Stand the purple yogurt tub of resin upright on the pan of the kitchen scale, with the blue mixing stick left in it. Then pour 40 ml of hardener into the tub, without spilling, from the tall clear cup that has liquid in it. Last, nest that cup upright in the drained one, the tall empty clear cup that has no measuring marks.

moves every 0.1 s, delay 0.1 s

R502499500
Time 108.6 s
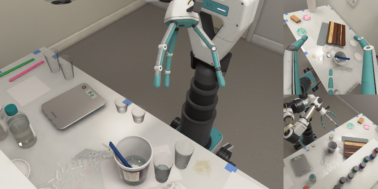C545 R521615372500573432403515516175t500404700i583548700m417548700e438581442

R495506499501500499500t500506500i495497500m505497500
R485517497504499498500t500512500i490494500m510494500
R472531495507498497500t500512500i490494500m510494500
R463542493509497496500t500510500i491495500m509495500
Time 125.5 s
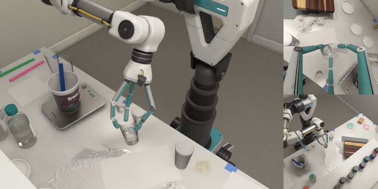C545 R482664382479589458411500545056t500466699i529517699m469518699e429591461

R450483546494504490500
R450483545494504490500
R449483545494504490500
R449483545494504490500
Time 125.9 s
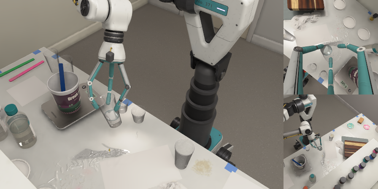C545 R464658399489587452414516548056t500466699i529517699m469518700e428594510

R448485545493503489500
R448487545491503487500
R450491543489503484500
R454495539488502482500
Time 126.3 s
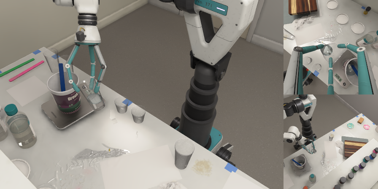C545 R448654413500583444419533549056t500466699i529517699m469518700e443598542

R460499533487502482500
R465503527487501483500
R472505520487501484500e523503525
R479506516489501486500e516505516
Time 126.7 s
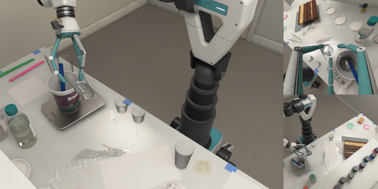C545 R438654422513574434428553545056t500466699i529517699m469518700e453599554

R485504511491501489500
R490503507494501493500
R495501504496500496500
R499500502498500498500i494497499m509493498
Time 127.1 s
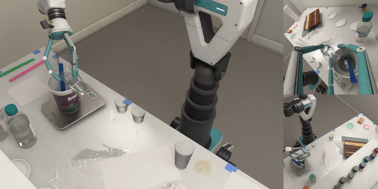C545 R432655425521565427436566539056t500466699i529517699m469518700e457600558

hold
hold
hold
hold
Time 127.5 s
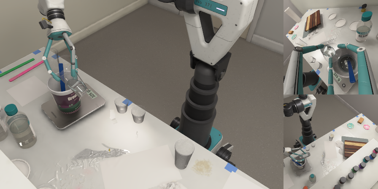C545 R432655426522564426436566539056t500466699i529517699m469518700e457600558

hold
R501500500497499496500
R500501501494499491500
R498503502492499488500
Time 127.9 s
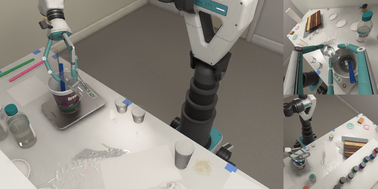C545 R432655426525561425438570537056t500466699i529517699m469518700e457600558

R497502502492499487500
R497501502492499488500
R498499501492499488500t500507499i491495499m510494498
R498498502493499489500
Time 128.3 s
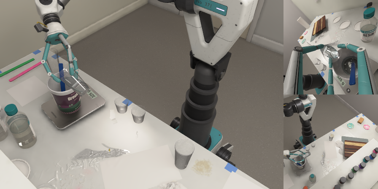C545 R432656426533551421448580530056t500466699i529517699m469518700e457601557

R498498502493499490500
R499497501494500491500
R499498501494500492500
R500498501495500494500
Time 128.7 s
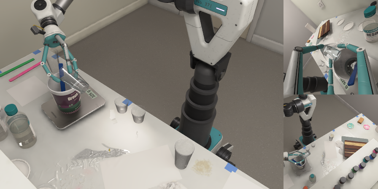C545 R431654426540540417458588522056t500467699i529517700m469518700e455601556

R500498501496500495500
hold
R501498501498500497500
hold
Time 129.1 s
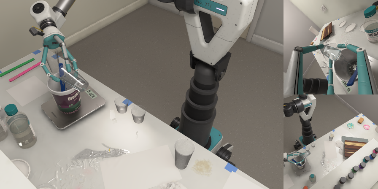C545 R431654426541535416462591519056t500467699i529517700m469518700e455602556

R501499501499500498500
hold
R501499500499500499500
hold
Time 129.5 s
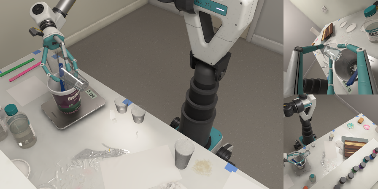C545 R431654427542533415464592518056t500467699i529517700m469518700e454602555

hold
hold
hold
hold
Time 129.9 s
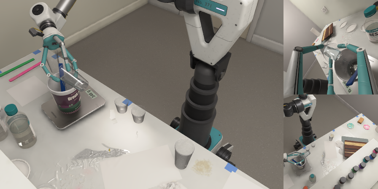C545 R431654427542532415464592517056t500467699i529517700m469518700e454602555

hold
R501498500499500499500
R501498501499500498500
R501499501498500497500
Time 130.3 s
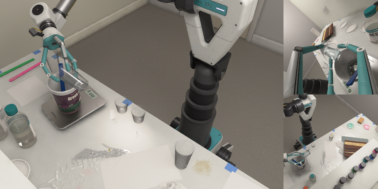C545 R431654427542532415465592517056t500467699i529517700m469518700e454602555

R501499501498500497500
hold
R501498500
hold
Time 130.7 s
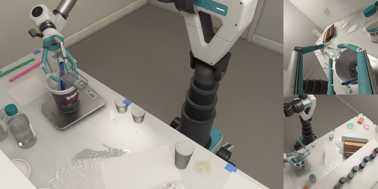C545 R430654427543529415468593515056t500467699i529517700m469518700e454602555

hold
hold
hold
hold
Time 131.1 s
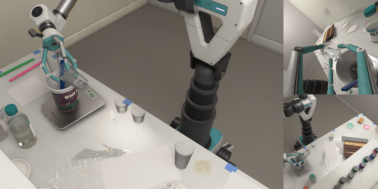C545 R430654427543529415468593515056t500467699i529517700m469518700e454602555

R502499500499500499500
hold
hold
R502498500502500503500
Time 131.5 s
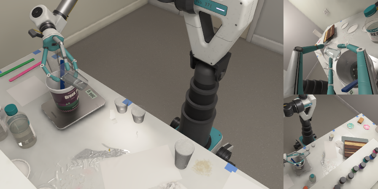C545 R431654427543528414469594514056t500467699i529517700m469518700e454602555

R503498499506500508500
R505498497509500513500
R507499496512500516500
R507499496513500517500
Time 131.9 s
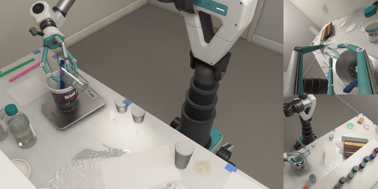C545 R431655426540540417458588522056t500467699i529517700m469518700e455601556

R507498496513500518500
R506496496513500518500
R506494497513500518500
R504495498510500513500
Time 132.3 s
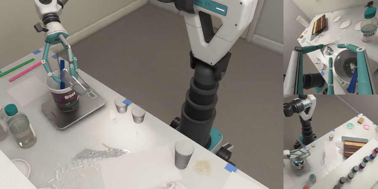C545 R432655425531557424444576533056t500467699i529517700m469518700e456600557

hold
hold
hold
hold
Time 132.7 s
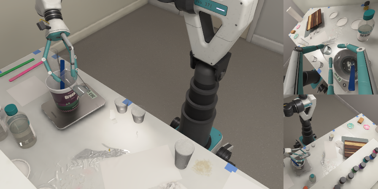C545 R432655425526564428437568538056t500467699i529517700m469518700e456600557

R508495495503500505500
R516492490507499510500
R525489484510499515500
R531488479513498518500
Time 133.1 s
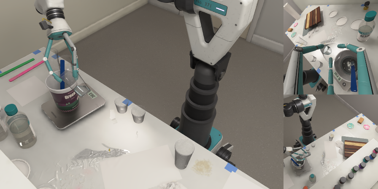C545 R435654424522569431433562541056t500467699i529517700m469518700e455599556

R538488475513496521500
R544489471512494522500
R552490468510491521500e464495454
R558492465508489519500e462490444
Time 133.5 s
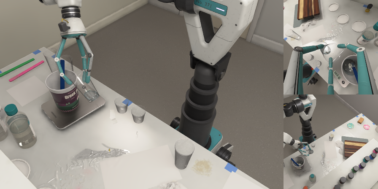C545 R448652415506582444418536544056t500467699i529517700m469518700e444599544

R563494464506486516500e462486437
R566496464504484514500
R566497464503483513500
R566496464503483513500
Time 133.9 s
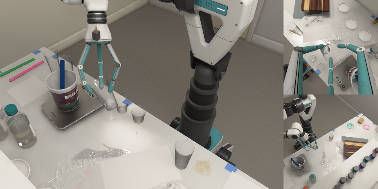C545 R468651403501586449407518530056t500467699i529517700m469518700e431593519

R567496464502483512500
R568497464502483512500e492477398
R568497464502483512500e501475396
R568497465503483512500e512473394
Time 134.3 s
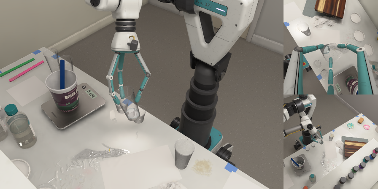C545 R489650391498588452401504512056t500467699i529517700m469518700e426586484

R568497465503483512500e523474396
R567497465502483512500
R567497465502483513500
R565499467502483512500
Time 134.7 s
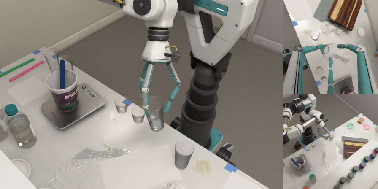C545 R510649379494589454401490493056t500467699i529517700m469518700e435577449

R560501469502484511500
R551504473501487509500
R538508481501490507500
R525512489e523499474
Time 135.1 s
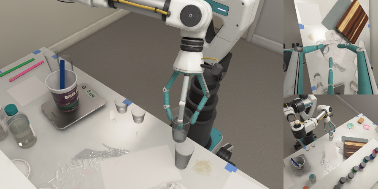C545 R527651369491589455405479477056t500467699i529517700m469518700e450573426

R513510495500496502500
hold
hold
R501500500500500500500
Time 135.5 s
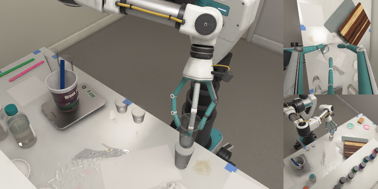C545 R530653368491589455406477474056t500467699i529517700m469518700e453573423

hold
hold
R502510501500499501500
R502522501500498502500
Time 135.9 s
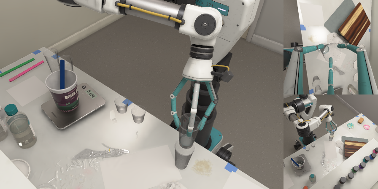C545 R530654367491589455406477474056t500467699i529517700m469518700e453573423

R502532501
R502535500
R502534500
R501530501
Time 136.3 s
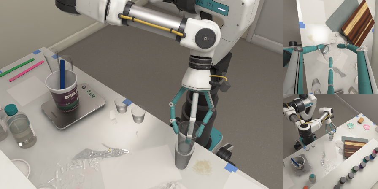C545 R530664368490589455407476472056t500467699i529517700m469518700e454577421

R501524501
R501519501
R502514500
R502512500
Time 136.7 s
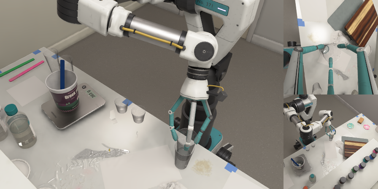C545 R530673368490589455407476472056t500467699i529517700m469518700e454584419

R501508500
hold
hold
hold
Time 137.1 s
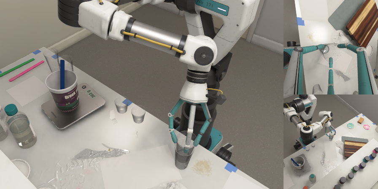C545 R530674368490589455407476472055t500467699i529517700m470518700e454585418

Rt500506499i493496499m507495499
Rt500502500i498499500m502498500
Rt500499500i501500500m499500500
Rt500499500i501501500m499500500
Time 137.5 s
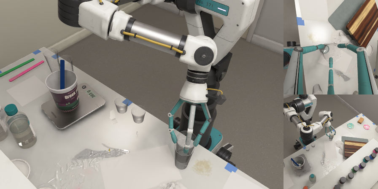C545 R530675368490589455407476472057t500466699i530518700m469519700e454585418

Rt500498500i501501500m498501500
Rt500498500i502501500m498501500
Rt500494500i505503500m495503500
R502499500t500489500i509505500m491505500
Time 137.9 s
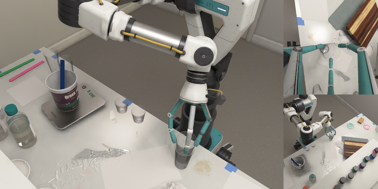C545 R530675368490589455407476472062t500463699i532519700m467520700e454585418

Rt500486500i512507500m488506500
Rm492504500
Rt500495500
hold
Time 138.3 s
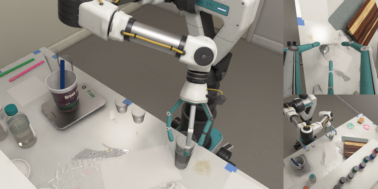C545 R530675368490589455407476472090t500449699i544526700m455526700e454585418

R501497500
R501486502
R502473503
R503461507
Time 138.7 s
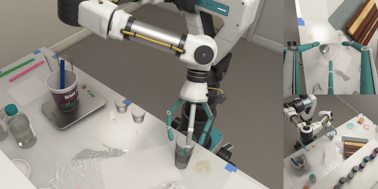C545 R530673368490589455407476472091t500448700i545526700m455526700e454584418

R503456511
R504454516
R504454519
R505458520
